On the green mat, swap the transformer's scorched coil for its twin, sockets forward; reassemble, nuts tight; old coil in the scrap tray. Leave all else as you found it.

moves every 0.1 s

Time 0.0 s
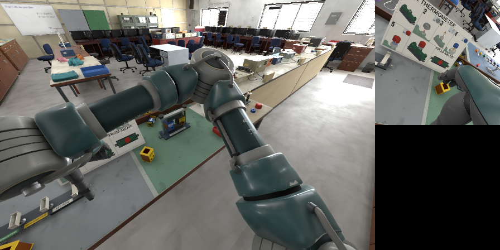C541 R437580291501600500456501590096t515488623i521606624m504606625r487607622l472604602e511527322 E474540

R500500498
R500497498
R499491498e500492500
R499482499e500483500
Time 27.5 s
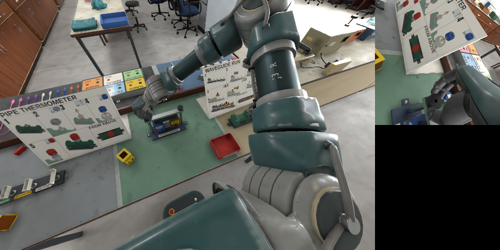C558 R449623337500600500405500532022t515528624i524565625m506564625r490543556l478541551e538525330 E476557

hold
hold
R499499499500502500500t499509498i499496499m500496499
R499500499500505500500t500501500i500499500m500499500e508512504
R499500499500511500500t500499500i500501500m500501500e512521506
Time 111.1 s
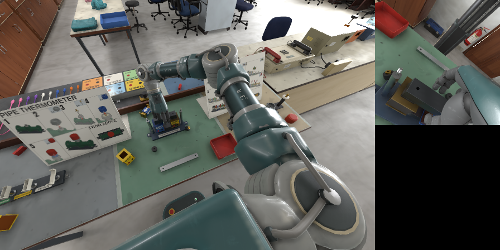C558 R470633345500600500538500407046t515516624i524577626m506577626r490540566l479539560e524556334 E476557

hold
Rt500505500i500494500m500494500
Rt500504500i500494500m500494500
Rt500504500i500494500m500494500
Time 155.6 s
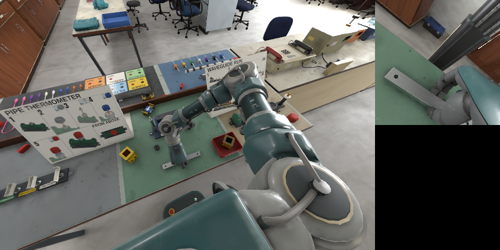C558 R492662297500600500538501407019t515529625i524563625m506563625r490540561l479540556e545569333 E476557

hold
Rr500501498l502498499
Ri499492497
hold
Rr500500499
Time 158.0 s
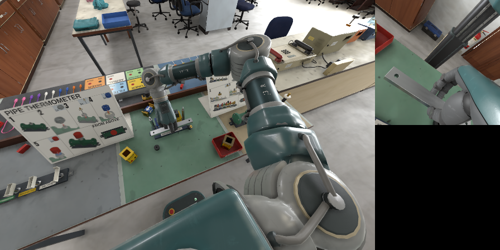C558 R480624328500600500537500407019t515530625i524563625m506563626r490540558l480538554e542551334 E476557

R482475543e474491501
R484482540e474495500
R486488535
R490498526
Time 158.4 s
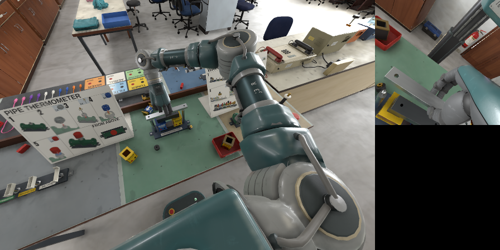C558 R474617344500600500537499407019t515530625i524563625m506563626r490540558l480538554e533548334 E476557

R493505516
R497507506
hold
hold
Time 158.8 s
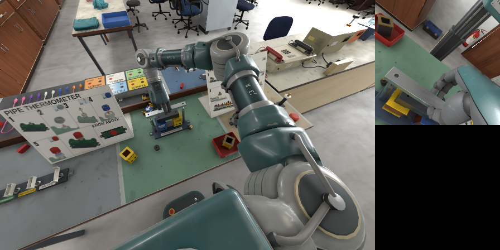C558 R473620347501600500537500407019t515530625i524563625m506563626r490540558l480538554e529550334 E476557

hold
R499499499
hold
hold
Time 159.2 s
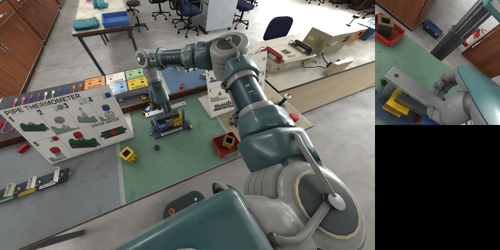C558 R473620347501600500537500407019t515530625i524563625m506563626r490540558l480538554e529550334 E476557

R500502498
R500505497500499500500
R500507497
R499507498
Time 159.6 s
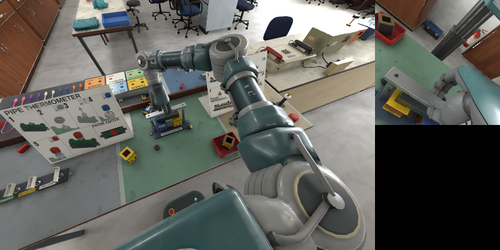C558 R473622347500600500538500407019t515530625i524563625m506563626r490540558l480538554e528551334 E476557

R500507499
R500508499
R500509498
R500510498
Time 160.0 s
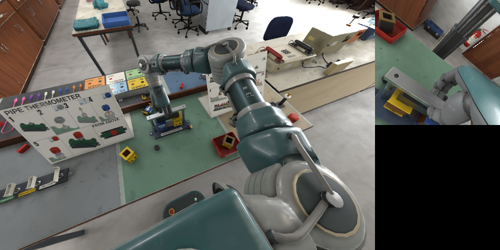C558 R473626347501600500538500407019t515530625i524563625m506563626r490540558l480538554e528553334 E476557

R499510498
R499508499
R499505498
hold
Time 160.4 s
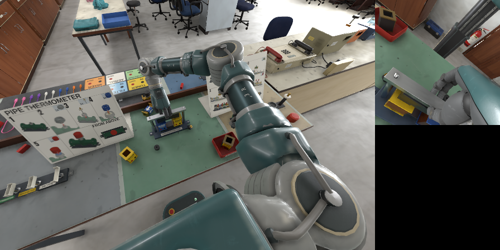C558 R473628347500600500538500407019t515530625i524563625m507563625r490540558l480538554e527554334 E476557

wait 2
Rt501510498i499496499m500496499l500500501
Rt500499500i500499500m500499500l500500501
R500502499i500501500m500501500l501500500
R500499499t500499500i500502500m500502500l501500500
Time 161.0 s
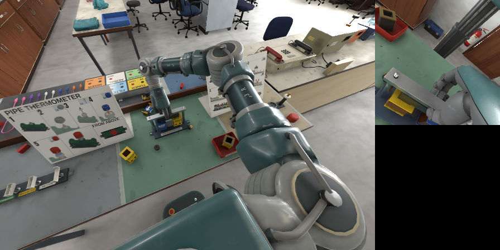C558 R473628348500600500538500408022t515527625i524564625m507564625r490540558l480538554e527554334 E476557

R500491498t500499500i500503500m500503501
R500481497500499500500t500498500i500503500m500503500
R500476491500495500500t500492499i500508500m500508500r500500502l500500502
R501478483500489500500t500491499i500509500m500510500r500500504l500500503
